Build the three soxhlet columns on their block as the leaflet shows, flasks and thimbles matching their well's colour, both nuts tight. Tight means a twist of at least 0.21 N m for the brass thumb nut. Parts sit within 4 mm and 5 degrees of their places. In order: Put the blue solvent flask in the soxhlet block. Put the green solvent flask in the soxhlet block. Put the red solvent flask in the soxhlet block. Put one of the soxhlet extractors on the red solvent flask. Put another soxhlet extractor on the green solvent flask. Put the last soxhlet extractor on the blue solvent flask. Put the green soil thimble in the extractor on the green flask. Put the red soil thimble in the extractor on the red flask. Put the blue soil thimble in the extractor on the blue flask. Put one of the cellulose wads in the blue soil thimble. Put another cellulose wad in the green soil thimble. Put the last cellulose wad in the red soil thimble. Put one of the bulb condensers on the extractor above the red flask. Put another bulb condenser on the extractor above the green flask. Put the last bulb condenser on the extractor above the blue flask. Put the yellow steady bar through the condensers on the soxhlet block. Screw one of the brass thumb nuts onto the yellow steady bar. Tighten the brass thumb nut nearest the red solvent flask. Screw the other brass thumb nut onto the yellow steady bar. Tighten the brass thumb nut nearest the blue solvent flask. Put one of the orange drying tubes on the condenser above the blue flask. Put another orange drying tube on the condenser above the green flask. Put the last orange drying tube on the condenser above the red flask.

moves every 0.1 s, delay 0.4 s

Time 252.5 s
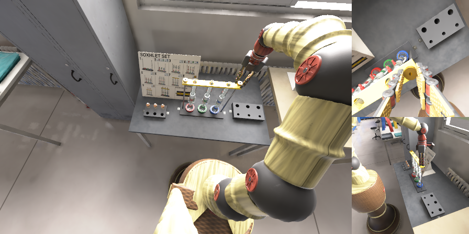C566 R600658374500600500580500440025e573544282

hold
hold
R500499499500513500500
R500501500500528500500
R499501499500542500500
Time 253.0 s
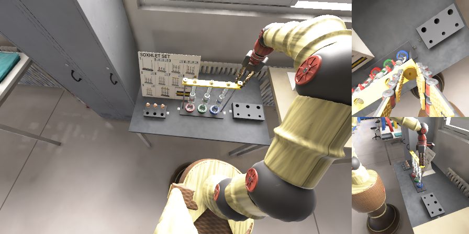C566 R600658373500600500580500440025e573544282

R500501499500552501500
R501501499500557501500
R501500499501557500500
R502499499500557500500
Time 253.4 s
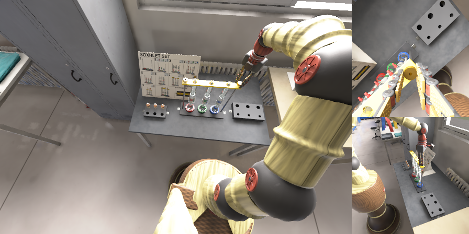C566 R600659374500600500561500421025e573544283

R503499500500558500500
R502499501500558500500
R502499501500557500500
R501499500501557500500
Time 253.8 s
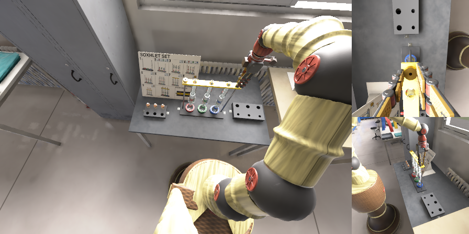C566 R600659374500600500482500402025e573544283

R500499499501558500500
R500499498500558500500
R501499497500558500500
R502499497501557500500
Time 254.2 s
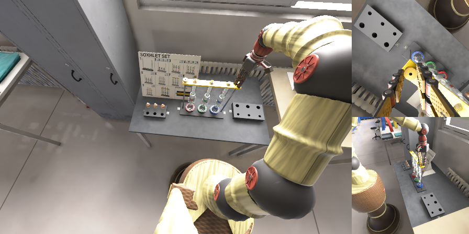C566 R600659374500600499414499450025e573545284

R502499498500557500500
R502499498500558500500
R501499499500558500500
R500499499500557500500
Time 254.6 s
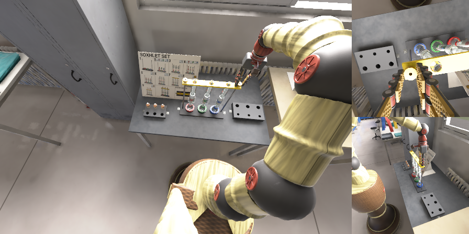C566 R600660374500600500406500533025e573544283

R500499498500557500500
R500499498501558500500
R500499499500558500500
R500499499500558500500
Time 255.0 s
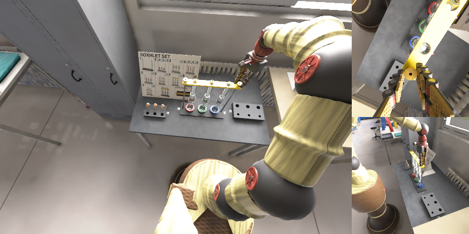C566 R601660374500600499464501593025e573544283

R500498499501558500500
R500498499501557500500
R500498499500555500500
R500498500500547500500
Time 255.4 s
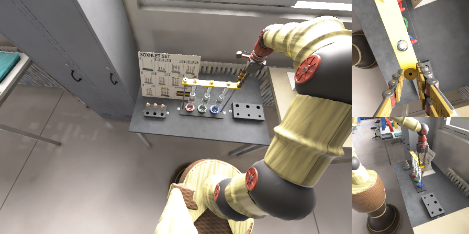C566 R600660374499600499547501588025e573544283

R500498500500535500500
R500497500501520500500
R500495500
hold
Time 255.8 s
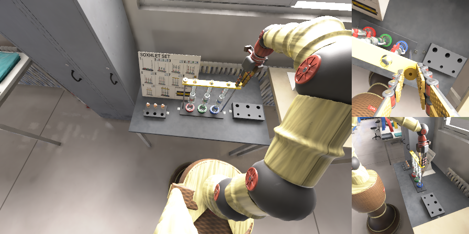C566 R600660373499600499597501525025e573544283

hold
R501496499501486500514
R501498499501471500511
R501498499500457500500
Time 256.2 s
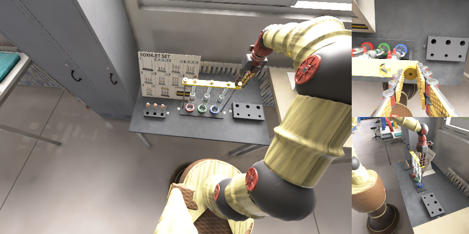C566 R600660373499600499600501500025e573544282

R501498499500447500500
R501498499501443500500
R501499498501442500500
R501499498500442500500
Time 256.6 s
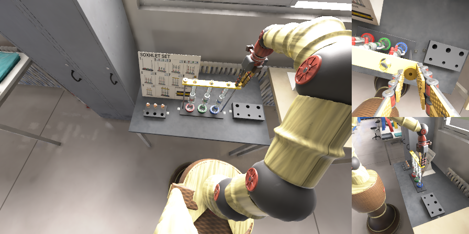C566 R600660373499600500596501528025e573544282

R502499499500442500500
R502498500500442500500
R501498499500442500500
R500498499500442500500
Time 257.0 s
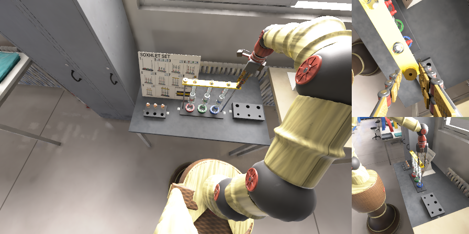C566 R600660373500600500542500591036e573544282

R500499499500442500500
R500499499500442500500
R500499499500442500500
R500498499500442500500
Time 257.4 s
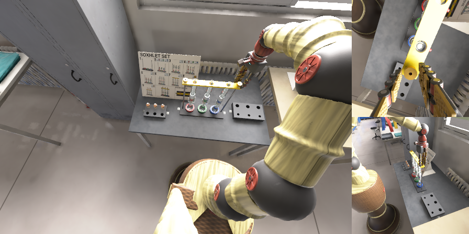C566 R600659373500600500458500591036e573544282

R500498499500442500500
R500498499501442500500
R500498499501442500500
R500498498500442500500
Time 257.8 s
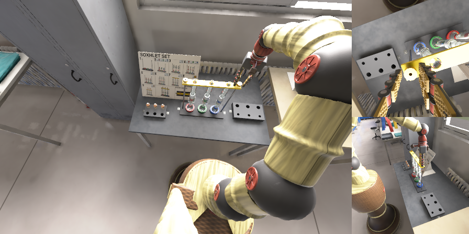C566 R600660374500600499404500527036e573544283

R500499498500442500500
R500499498500442500500
R500499498500442500500
R500498498500442500500
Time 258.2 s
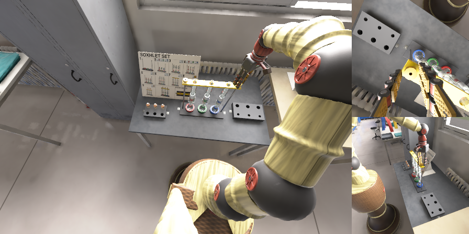C566 R600659374500600500417500444036e573544283

R501498498501442500480
R501498498501442500500
R501498497500444500500
R501498498500453500500
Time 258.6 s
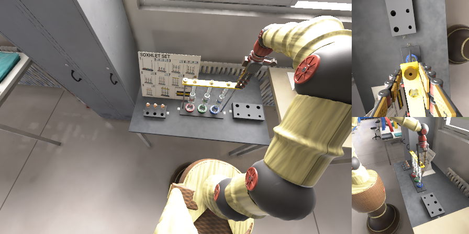C566 R600660374500600499490499401036e573544283

R501499499500467500500
R500499498500494500500
R500499498500521500500
R500499498500541500500
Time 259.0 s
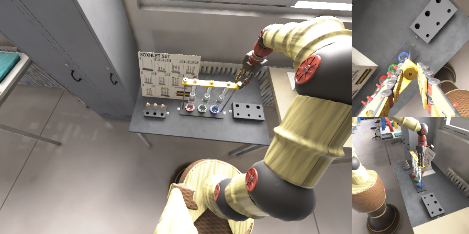C566 R600659373500600500567500426027e573544282

R500499498500553500500
R500499499500557500500
R500499499500558500500
R500499499500559500500
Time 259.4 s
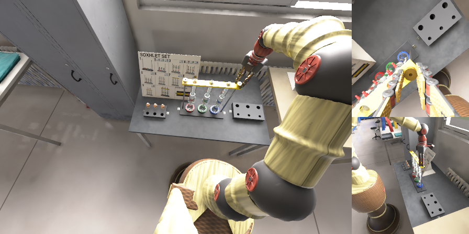C566 R600659373500600500565500424025e573544282

R500499499500559500500
R500499499500558501500
R500499499500558501500
R501499499500558500500
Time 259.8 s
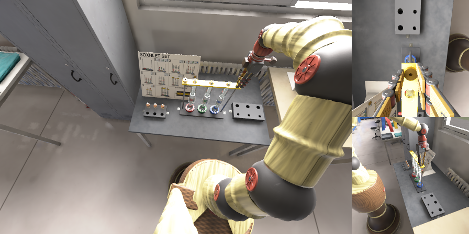C566 R600659374500600500485500401025e573544282

R501499500500558500500
R501499500501558500500
R501499499501558500500
R501499499501558500500
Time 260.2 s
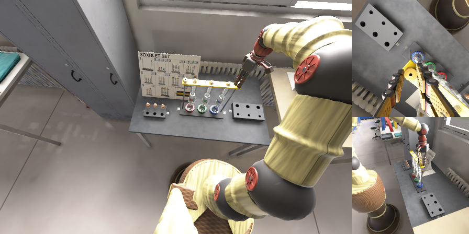C566 R600660374500600499415500448025e573544283

R501499499500558500500
R501499499501558500500
R502499499501558500500
R502499499501558500500
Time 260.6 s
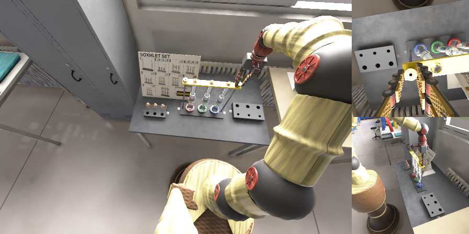C566 R600660374500600499405500531025e573544283

R502499499500558500500
R501499498500558500500
R501499498501559500500
R501499498500559499500
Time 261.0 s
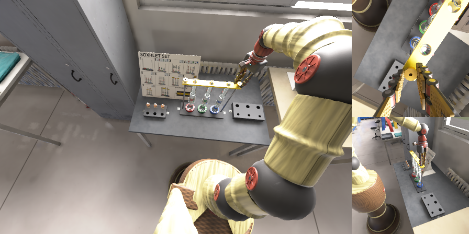C566 R600660374500600499462500592025e574544283

R501499498500558500500
R501499498500558500500
R501499498500556500500
R501499498500547500500
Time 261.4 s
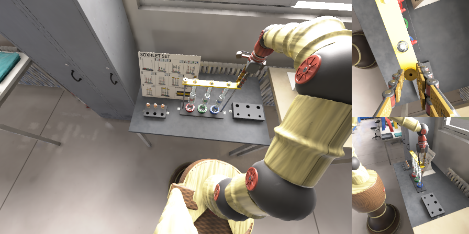C566 R600660373499600500547501588025e573544283

R501499498500535500500
R501499498500520500500
hold
hold
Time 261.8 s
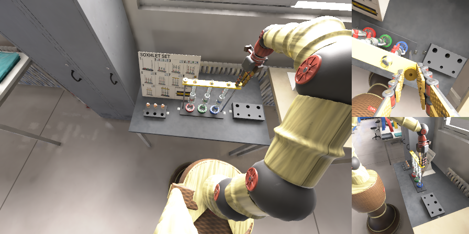C566 R600660373499600500597501525025e573544282

hold
R501499498500486500514
R501499498500471500511
R501499498500457500500
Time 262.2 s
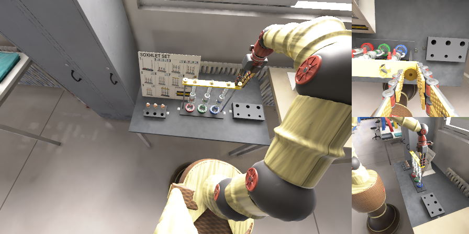C566 R600660373499600500600501500025e573544282

R502499498500447499500
R502499498500443499500
R501498499500442500500
R501498499500442500500
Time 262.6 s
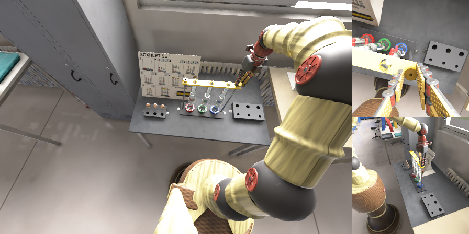C566 R600660373499600500596501528025e573544282

R501498500500442500500
R501498499500442500500
R501498499500442500500
R501499499500442500500
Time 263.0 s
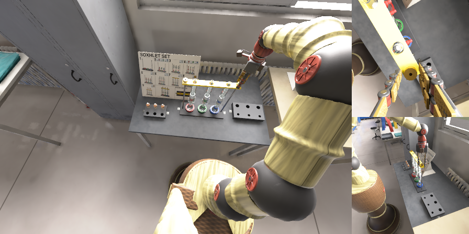C566 R600660373500600500543500590036e573544282

R501499500500442500500
R500498500500442500500
R500498499500442500500
R500498498500442500500
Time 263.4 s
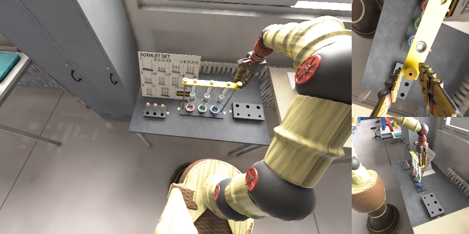C566 R600660374500600500458500591036e573544282

R500499498500442500500
R500499499500442500500
R500499499500442500500
R500498499500442500500
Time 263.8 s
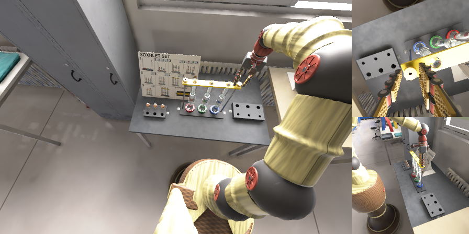C566 R600660374500600500404500527036e573544283

R500498498500442500500
R500498498501442500500
R500498498501442500500
R500498498500442500500
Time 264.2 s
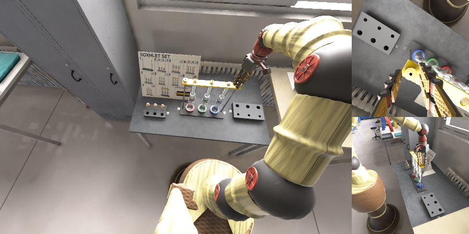C566 R600660374500600499417499444036e573544283

R500499498500442500480
R501499498500442500500
R501498497500444500500
R501498498500453500500
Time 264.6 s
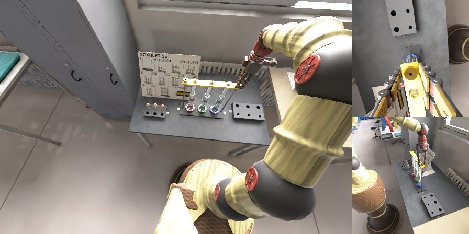C566 R600660374500600500489500401036e573544283

R500498498501467500500
R500499499501494500500
R500498499500521500500
R500498500500541500500
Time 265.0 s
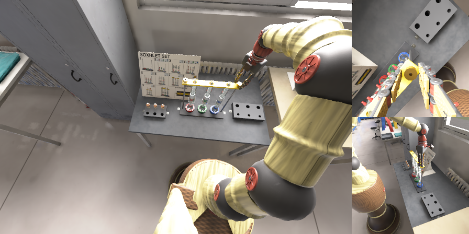C566 R600660373500600499567500426034e573544283

R500498500500553500500
R500498500500558500500
R501498500501558500500
R501498500501558500500
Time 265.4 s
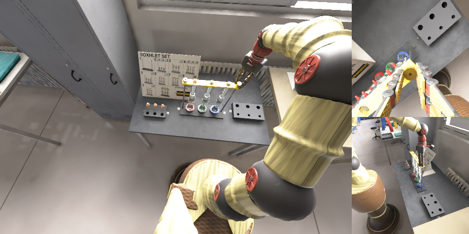C566 R600660373500600499564500423025e573544283

R501498500500558500500
R501498500500558500500
R501498500501558500500
R501498500501558500500
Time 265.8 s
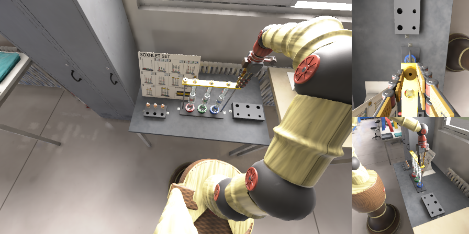C566 R600660374500600500485500401025e573544283

R502498499501558500500
R502498499501558500500
R502499499501558500500
R502498499501558500500
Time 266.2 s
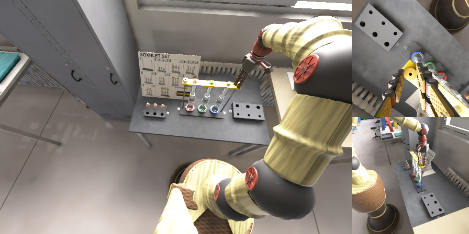C566 R600660374500600499415500448025e573544283

R501498498500558500500
R501498498500559500500
R501498498500559500500
R501498498500558500500
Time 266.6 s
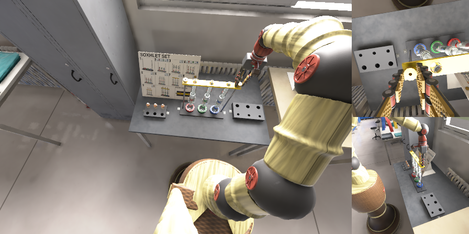C566 R600660374500600499405500531025e573544283

R501498498500558500500
R500498498500558500500
R500498498500558500500
R500498498500558500500
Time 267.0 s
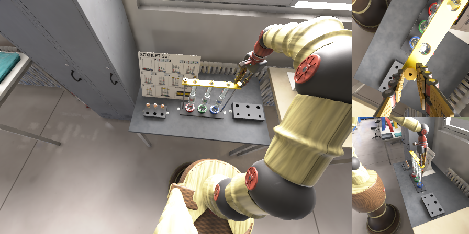C566 R600660374499600500463500593025e573544283

R500498498500558500500
R500498498500558500500
R500498499500556500500
R500498499500547500500
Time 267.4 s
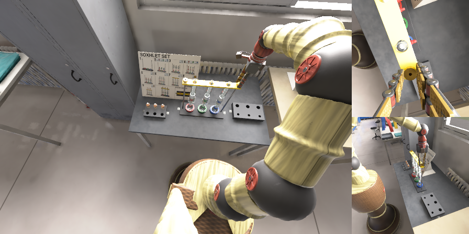C566 R600660373499600500547500588025e573544282

R500498499500536500500
R500498499500520500500
hold
hold
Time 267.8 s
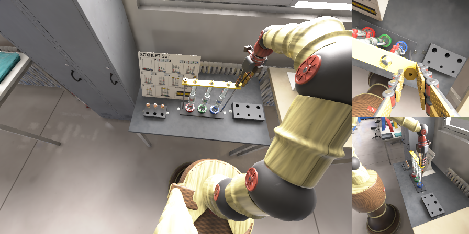C566 R600660373500600500597500525025e573544282

R500498499500487500515
R501498498500472500511
R501498498500457500500
R501498498500447500500
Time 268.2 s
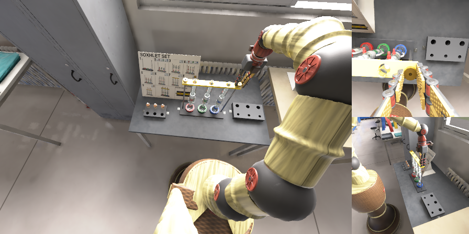C566 R600660373500600500600500500025e573544282

R501499499500443500500
R501499499500442500500
R501499499500442500500
R501498499500442500500
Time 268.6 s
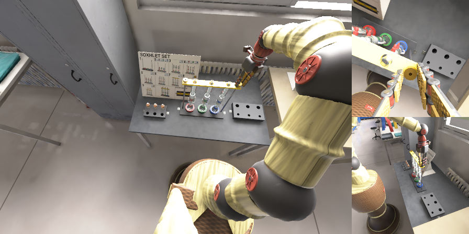C566 R600660373500600500589500546032e573544282

R501498499500442500500
R501498499500442500500
R501499499500442500500
R501499499500442500500
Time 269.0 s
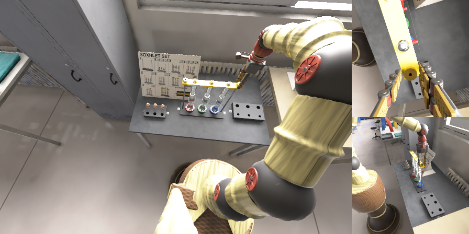C566 R600660373500600500522500597036e573544282

R501499499500442500500
R500498499500442500500
R500498499500442500500
R500498499500442500500
